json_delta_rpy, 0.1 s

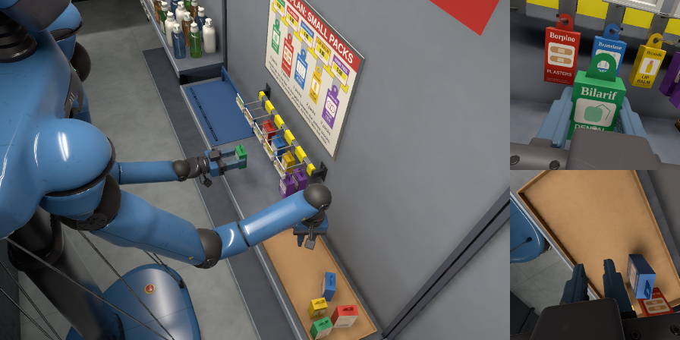R 591 -203 949, 0 1 -100, 94 -34 0, 22. L 535 212 924, 100 -4 0, -4 -100 0, 49. Base. Camera 177 -697 1988, 28 59 -76, 93 -38 4

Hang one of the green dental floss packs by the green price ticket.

{"right": {"position": {"x": 6.5, "y": -19.0, "z": -2.2}, "rotation": {"roll": -0.1, "pitch": -0.1, "yaw": -1.4}}, "left": {"position": {"x": 3.1, "y": 18.7, "z": 4.4}, "rotation": {"roll": 0.0, "pitch": 0.1, "yaw": 0.6}, "grip": 0.47}}
